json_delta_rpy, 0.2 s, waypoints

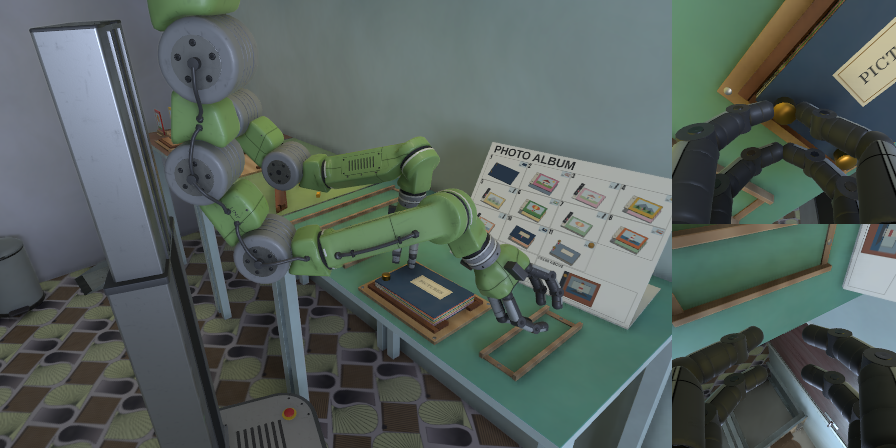R 555 -400 110, 63 -26 -73, 77 33 54, 30, tips 18 -23 147, 18 22 146, -18 22 146, -18 -23 146. L 449 -71 49, -7 4 -100, -49 -87 0, 14, tips 18 15 146, 18 -15 146, -18 -6 143, -18 5 143. Base. Camera 68 -895 611, 23 86 -46, 96 -28 -5

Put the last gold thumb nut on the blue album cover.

{"right": {"position": {"x": 0.2, "y": 0.1, "z": 0.0}, "rotation": {"roll": -0.1, "pitch": 0.0, "yaw": 0.0}, "thumb": {"thumb_x": 0.0, "thumb_y": -0.1, "thumb_z": 0.0}, "index": {"index_x": 0.0, "index_y": 0.3, "index_z": 0.1}, "middle": {"middle_x": 0.0, "middle_y": -0.2, "middle_z": -0.3}, "ring": {"ring_x": 0.0, "ring_y": 0.0, "ring_z": -0.2}}, "left": {"position": {"x": 3.3, "y": 4.4, "z": -0.8}, "rotation": {"roll": 0.0, "pitch": 0.1, "yaw": -17.8}, "grip": 0.00, "thumb": {"thumb_x": 0.0, "thumb_y": -10.2, "thumb_z": -3.8}, "index": {"index_x": 0.0, "index_y": 14.9, "index_z": -5.9}, "middle": {"middle_x": 0.0, "middle_y": 6.7, "middle_z": -2.7}, "ring": {"ring_x": 0.0, "ring_y": -6.2, "ring_z": -2.9}}, "base": {"forward": 0.1, "left": 0.1, "turn_left": 0.0}}
